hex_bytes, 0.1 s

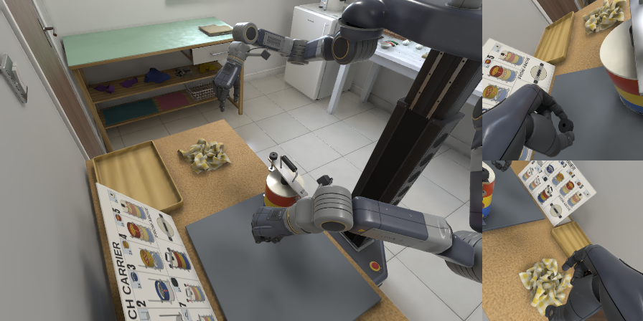R -34 479 803, 0 100 0, -57 0 -82, 42, tips 15 8 124, 15 86 126, 6 43 74, -10 40 66, -21 39 60. L 80 584 336, 0 100 0, 90 0 -44, 10, tips 15 -28 124, 16 -62 125, 7 -44 64, -9 -41 57, -21 -41 52. Base. Camera 707, 1 69 72, 100 -2 0

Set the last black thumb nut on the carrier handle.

8008008008008008008E880080080080080080080080080080080080080080080081B80B6D68007FE727FFF800800800800800800800800800800800800800800800800800800
